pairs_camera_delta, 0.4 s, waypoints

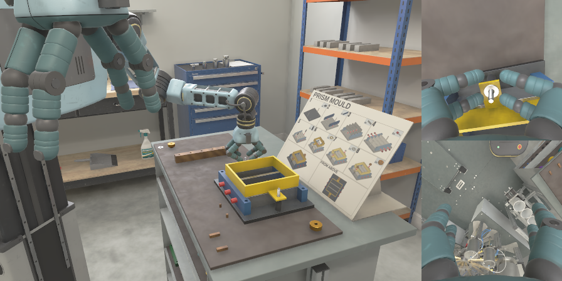R -109 -23 300, 3 93 37, 46 -34 82, 112, tips 19 -66 131, 19 66 131, -19 66 131, -19 -66 131. L 116 70 1097, 2 88 47, 99 -7 9, 18, tips 18 17 109, 19 -17 109, -19 -19 109, -19 19 109. Base. Camera 539, -3 -93 -37

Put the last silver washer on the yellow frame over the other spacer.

R: position x=+0 y=+0 z=+0 | L: position x=-36 y=-39 z=+15 rotation rx=-0.2 ry=-3.8 rz=-1.7 grip=+12 thumb thumb_x=+0 thumb_y=+5 thumb_z=+0 index index_x=+0 index_y=-7 index_z=+0 middle middle_x=+0 middle_y=-4 middle_z=+0 ring ring_x=+0 ring_y=+4 ring_z=+0 | base forward=+0 left=+0 turn_left=+0.0
